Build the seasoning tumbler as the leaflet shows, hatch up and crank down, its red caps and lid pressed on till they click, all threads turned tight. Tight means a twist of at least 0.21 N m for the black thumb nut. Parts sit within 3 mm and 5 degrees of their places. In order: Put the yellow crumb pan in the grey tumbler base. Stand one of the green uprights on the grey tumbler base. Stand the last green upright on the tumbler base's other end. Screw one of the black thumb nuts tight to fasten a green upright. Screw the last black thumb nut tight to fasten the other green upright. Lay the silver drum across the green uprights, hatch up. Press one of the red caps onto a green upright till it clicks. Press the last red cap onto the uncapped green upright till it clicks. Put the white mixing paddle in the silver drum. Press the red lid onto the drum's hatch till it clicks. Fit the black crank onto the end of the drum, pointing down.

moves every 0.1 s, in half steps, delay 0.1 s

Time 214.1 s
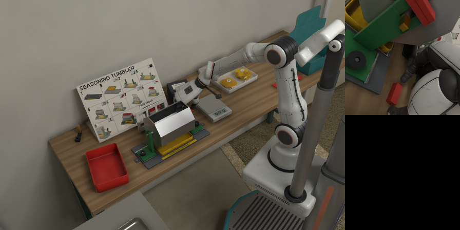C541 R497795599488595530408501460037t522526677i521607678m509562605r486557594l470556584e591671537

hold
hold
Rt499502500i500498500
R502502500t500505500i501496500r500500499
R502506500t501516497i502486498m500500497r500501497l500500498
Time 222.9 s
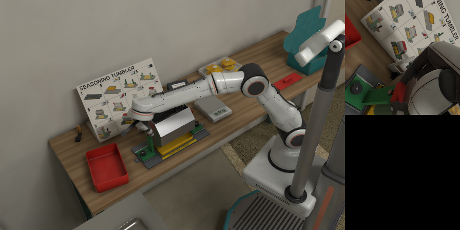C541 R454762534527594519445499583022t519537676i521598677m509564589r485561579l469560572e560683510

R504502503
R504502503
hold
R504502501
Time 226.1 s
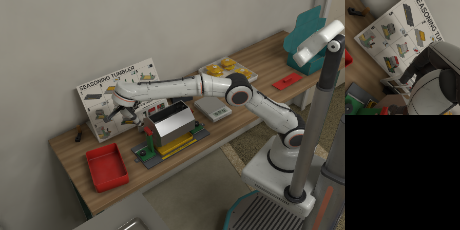C541 R444746538529594518445501584032t522529676i521604678m509562605r486557593l469555584e551690510

R568488493
R546494496
R520498499
hold
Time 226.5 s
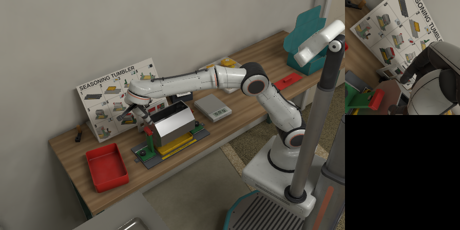C541 R454745537528594518445500583032t522529676i521604678m509562605r486557593l469555584e562682511

hold
hold
Rt500499501i500502501m499500502
Rt499490502i501512502m499501513
Rt499474502i505528502m497520549
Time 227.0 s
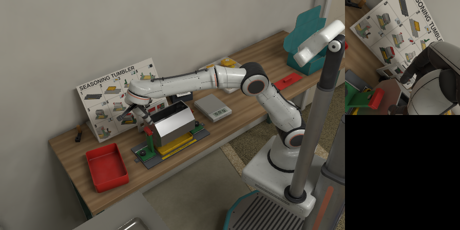C541 R453745537528594518445500584034t522528677i521606678m509562606r486557593l469555584e561682511

Rt500464499i506536499m497552566
Rt501466496i507526498m500581553
R504498499i508516497m503559523
Rt500491498i506507498m503534503
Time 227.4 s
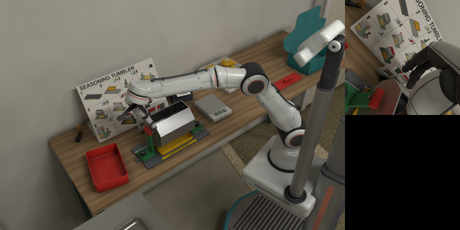C541 R453745537528594518445500584124t521489676i529643678m506626678r486557593l469555584e561682511

Rm501514500
Ri501502500m500509500
hold
hold
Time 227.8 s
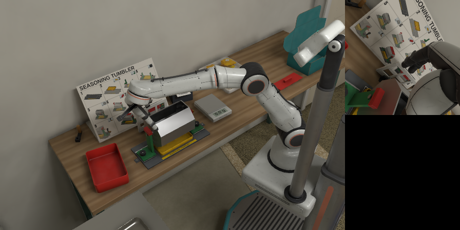C541 R454745537528594518445500584136t521484675i534649677m509649678r486557593l469555584e561682511

R505470524497500508500t500511502i500490501m500495500
R508448549496502519500t500516502i500485501m500489500
R515450583496502529500t500516501i500487500m500488500
R517474603494502535500t500511500i500489500m500488500
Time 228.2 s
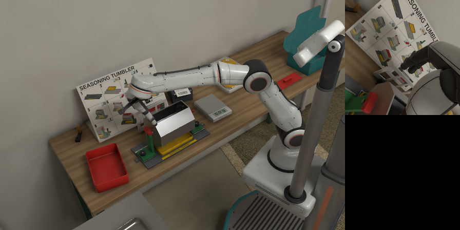C541 R454740542522596517445498584126t521494677i533639678m509643678r486557593l469555584e565679513

R515500619490504532500t500509500i500495500m500488500
R514522623487504522500i500494500m500490500
R510542612485504512500t500503500i500496500m500495500
R508550594487504506500t500504500i500497500l501500500
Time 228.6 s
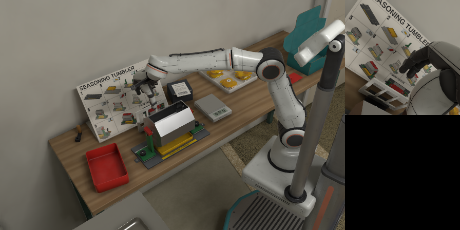C541 R455740566503600509448494585100t521507677i533629678m509628678r486557593l469555584e578673520

R505552570490502503500t501516500i500493501m500494500r500500497l501501498
R506544550494502503500t500502500i500497500m500498500r500499500l501500500
R505526526t500495500i500501500r500500501l500500501
Rm500502500r500500502
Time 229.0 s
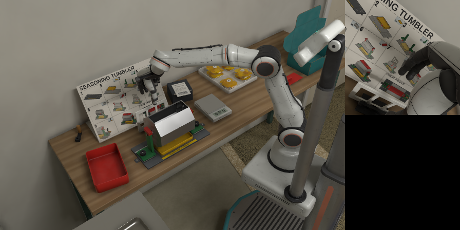C541 R456751581501600500450501586083t522517677i533622678m509623678r486557592l470556583e576675526

Ri500502500
hold
R502502502t500501500i500498500m500497500
R502522500t500507500i500492500m500491500
